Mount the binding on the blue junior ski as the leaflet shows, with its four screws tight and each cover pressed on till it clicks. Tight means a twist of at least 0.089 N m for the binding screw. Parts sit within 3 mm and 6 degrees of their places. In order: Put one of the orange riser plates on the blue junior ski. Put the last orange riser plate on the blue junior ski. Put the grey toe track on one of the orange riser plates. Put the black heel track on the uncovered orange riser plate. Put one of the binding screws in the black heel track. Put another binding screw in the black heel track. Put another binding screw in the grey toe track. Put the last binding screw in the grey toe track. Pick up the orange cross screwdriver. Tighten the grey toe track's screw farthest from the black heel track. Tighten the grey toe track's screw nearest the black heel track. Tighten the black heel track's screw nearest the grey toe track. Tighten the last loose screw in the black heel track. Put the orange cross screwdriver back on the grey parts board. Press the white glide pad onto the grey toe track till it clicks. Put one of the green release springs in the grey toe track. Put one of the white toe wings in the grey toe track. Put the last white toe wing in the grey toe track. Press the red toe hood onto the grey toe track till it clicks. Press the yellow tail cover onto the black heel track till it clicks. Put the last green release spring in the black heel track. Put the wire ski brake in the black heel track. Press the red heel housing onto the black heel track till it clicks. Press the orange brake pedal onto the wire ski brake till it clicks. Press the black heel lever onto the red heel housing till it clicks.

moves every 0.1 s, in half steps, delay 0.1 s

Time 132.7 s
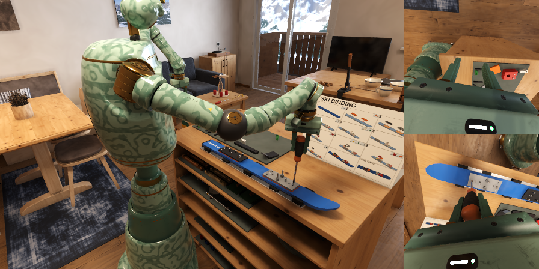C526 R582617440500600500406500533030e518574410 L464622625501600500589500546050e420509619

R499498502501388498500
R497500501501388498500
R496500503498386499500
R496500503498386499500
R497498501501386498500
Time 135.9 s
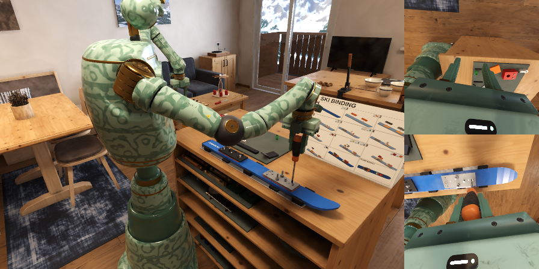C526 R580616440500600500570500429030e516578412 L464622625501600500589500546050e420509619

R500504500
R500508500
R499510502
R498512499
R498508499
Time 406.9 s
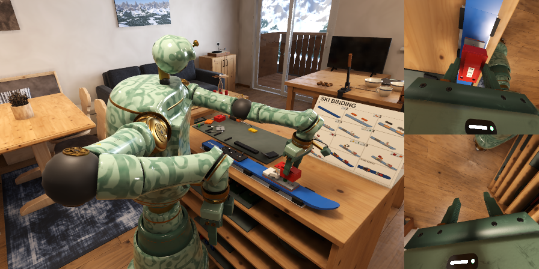C526 R502636369499600501530500595054e444559333 L579640444489598514420500440049e540593492

hold
hold
hold
L498504502
L498508502
L500510500
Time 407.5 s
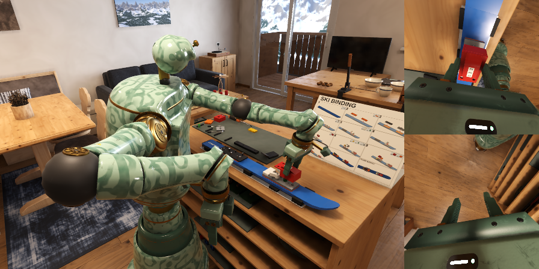C526 R502636369499600501530500595054e444559333 L579641444489598514420500440049e540593492

L500508500
L498508500
L500510502
L500510502
L500510500
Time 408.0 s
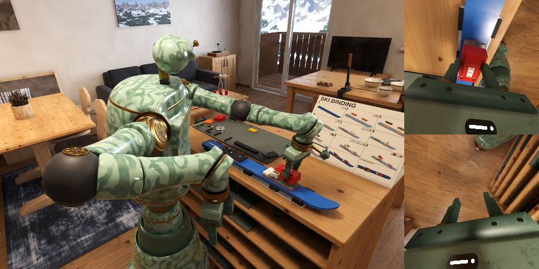C526 R502636369499600501530500595054e444559333 L579643444489598514420500440049e539594492

L500510500
L498510500
L498508500
L500508500
L500510500
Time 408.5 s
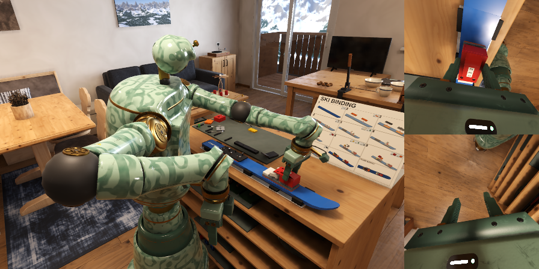C526 R502636369499600501530500595054e444559333 L579646444489598514420500440049e539596492

L498510500
L498508500
L500512500
L500516502
L500520502
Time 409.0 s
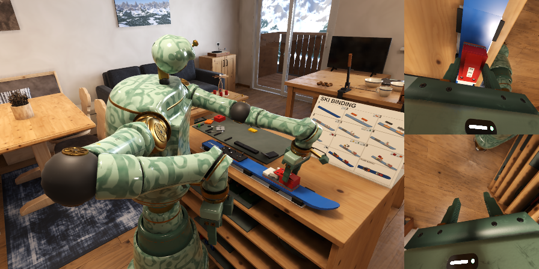C526 R502636369499600501530500595054e444559333 L579648444489598515420500440049e538596491

L500526502
L502500500500500500500
L500500500
hold
hold
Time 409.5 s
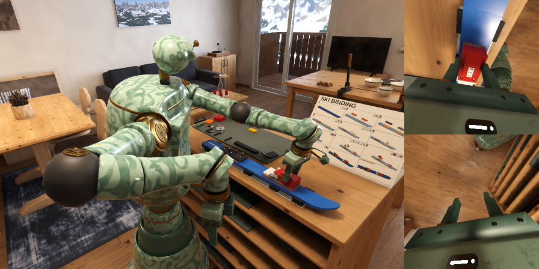C526 R502636369498600501530500595054e444559333 L579648444489598515420500440049e538596491

hold
hold
L498500502500500502510
L498500502498500502509
hold
L500498502500500500500
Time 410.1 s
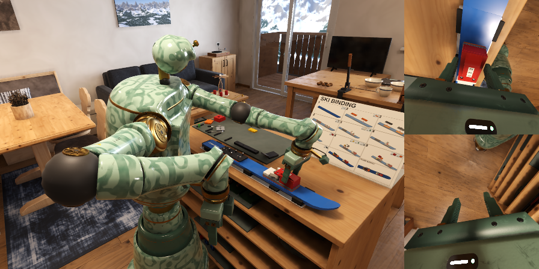C526 R502636369499600501530500595054e444559333 L579648444489598514420500440059e538597491

hold
L498494500
L498488500
L500478502
L500472502
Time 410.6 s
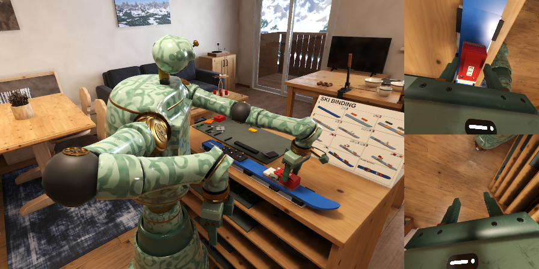C526 R502636369499600501530500595054e444559333 L579647444489598514420500440058e538596492

L502472498489500492500
L502476498479498485500
L488478528480486486500
L471478561486474489500
L458482585493468494500
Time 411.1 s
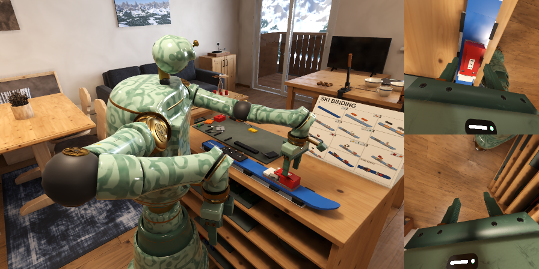C526 R502636369499600501530500595054e444559333 L579640446497600503423500437058e543600505

L450488594498466500503
L450488592499466504500
L454488586501466504500
L463492570501472504500
L473494550502482502500
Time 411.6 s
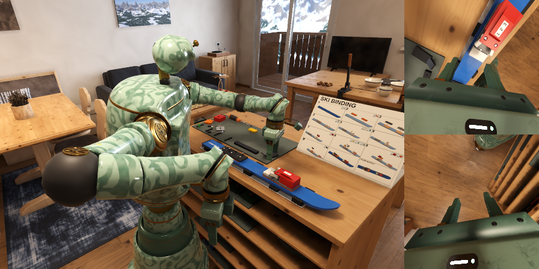C526 R502636369499600501530500595054e444559333 L567636469501600498446499416061e546600537

L487496526502490502500
hold
hold
hold
L500502518502494500503
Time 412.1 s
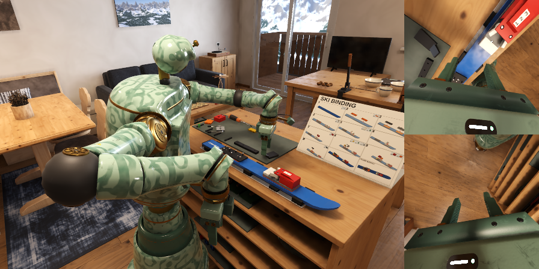C526 R502636369499600501530500595054e444559333 L563635476500600499453499412061e545598544

L502504541502488500500
L504506568500480500500
L506508589500474500500
L508510602500470500500
L509510606500468500500
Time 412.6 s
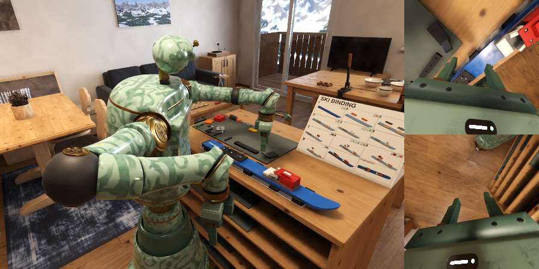C526 R502636369499600501530500595054e444559333 L564637490500600499466499406064e541598557

L508510608502466502500e451504580
L508510608502466502500
L508512608502468500500
L508512610502468500500
L508512610502468500500
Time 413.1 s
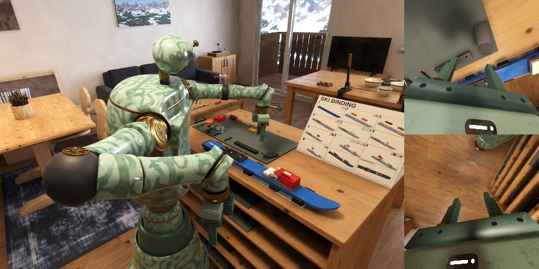C526 R502636369499600501530500595054e444559333 L567640519500600499497499400064e527598578

L508510608500466500500
L508510608500466498500
L508510608502468500500
L508510608502468500500
L508512608502468500500
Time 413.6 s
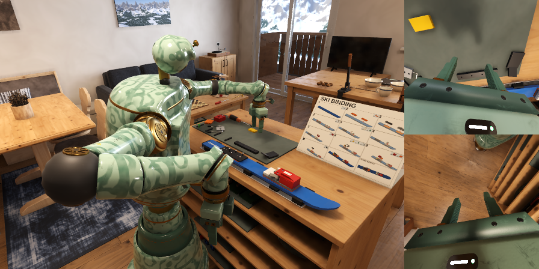C526 R502636369499600501530500595054e444559333 L569643549499600500528500404064e512595592

L508510608502468498500
L507512606502468498500
L507522593500470500500
L505534577500476500500
L503540544502486498500
